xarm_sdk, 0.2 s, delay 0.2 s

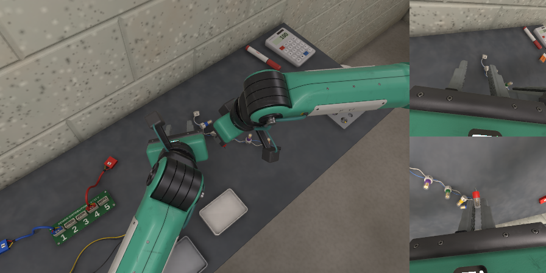R 684 -135 109, 29 12 -95, -1 99 12, 11. L 748 -60 137, 65 -50 -56, -50 -85 18, 37. Camera 471 119 696, 35 -33 -87, -63 -78 4
right.set_servo_cartesian([684.4, -134.9, 109.0, 172.8, 16.7, 178.3])
right.set_gripper_position(84)
left.set_servo_cartesian([748.0, -60.0, 137.5, 162.1, -53.7, -15.7])
left.set_gripper_position(285)

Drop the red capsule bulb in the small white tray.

right.set_servo_cartesian([609.7, -79.4, 84.9, 178.0, 16.3, 179.7])
right.set_gripper_position(55)
left.set_servo_cartesian([712.9, 11.2, 186.4, 161.6, -53.3, -15.2])
left.set_gripper_position(377)
